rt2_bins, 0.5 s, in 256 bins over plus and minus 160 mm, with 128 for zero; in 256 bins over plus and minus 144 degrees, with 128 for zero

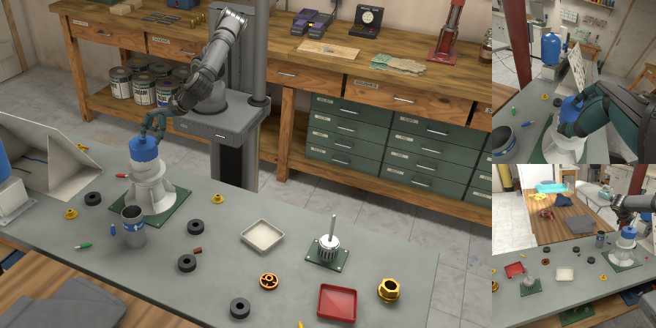R 520 71 279, 49 -9 -86, -18 -98 0, 26, tips 13 12 104, 13 65 105, 5 37 61. Base. Camera 1407 796 1014, -73 -34 -60, -44 90 2

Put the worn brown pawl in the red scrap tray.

0 151 190 63 128 128 141 174 128 128 128 128 128 128 128 128 129 128 128 128
